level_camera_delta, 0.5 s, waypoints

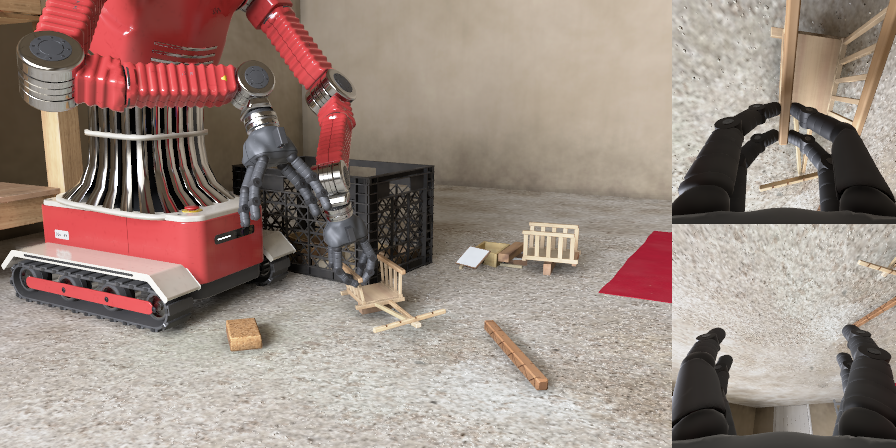R -88 208 1123, 27 90 -35, 78 0 62, 126, tips 18 -74 147, 18 74 147, -18 74 147, -18 -74 147. L 43 415 1422, 24 96 15, 91 -28 31, 6, tips 18 12 146, 18 -10 146, -18 -12 146, -18 10 146. Camera 511, 0 20 98, 100 1 0

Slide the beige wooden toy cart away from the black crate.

R500499500r500500500 L454500460500465500494t500486494i500519491m500519492r500483492
